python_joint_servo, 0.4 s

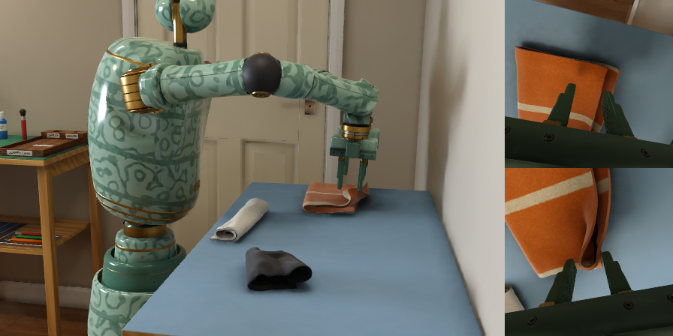R joints 114 21 -113 74 -99 92 -67, 593 -133 869, -6 0 -100, 100 -3 -6, 37. L joints 105 6 -98 60 130 -105 -5, 600 36 868, -6 1 -100, 100 -1 -6, 37. Torso joints 224. Base. Camera 629 -1610 1217, -18 96 -21, 98 19 1
right.servo_j([1.992, 0.362, -1.977, 1.297, -1.730, 1.598, -1.167])
right.gripper.move(0.037)
left.servo_j([1.824, 0.110, -1.704, 1.043, 2.271, -1.824, -0.082])
left.gripper.move(0.037)
torso.move(0.224)
base.move(0.000, 0.000, 0.000)

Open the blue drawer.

right.servo_j([2.148, 0.488, -1.942, 1.634, -1.762, 1.622, -0.970])
right.gripper.move(0.042)
left.servo_j([1.988, 0.234, -1.726, 1.413, 2.333, -1.806, 0.142])
left.gripper.move(0.042)
torso.move(0.225)
